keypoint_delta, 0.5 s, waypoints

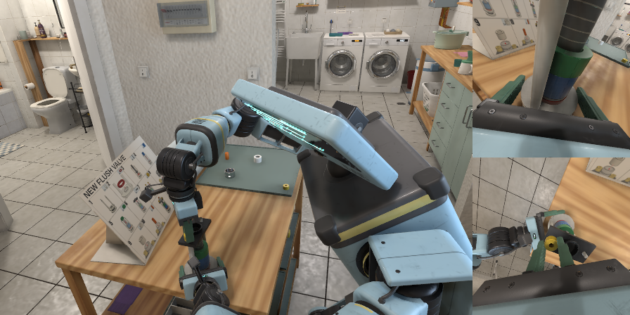R -155 548 630, 0 100 0, -34 0 94, 24. L -145 711 671, -24 32 92, 97 -1 25, 99. Base. Camera 1553, -3 47 88, 100 6 0

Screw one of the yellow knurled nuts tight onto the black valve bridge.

R500501500462500517538500482 L500504500490502497512502503 B500500500
